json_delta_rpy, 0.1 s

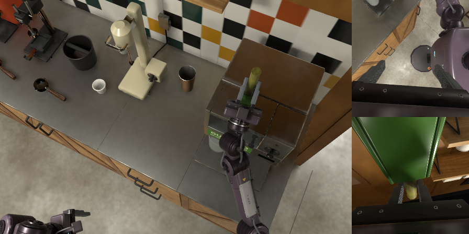R 575 -618 656, 65 -50 57, 61 79 0, 29. L 311 -4 547, -5 -37 -93, -99 13 1, 110. Camera 179 -279 1547, 38 -8 -92, -31 -95 -4

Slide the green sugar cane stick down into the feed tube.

{"right": {"position": {"x": -0.4, "y": 0.2, "z": -3.1}, "grip": 0.00}}
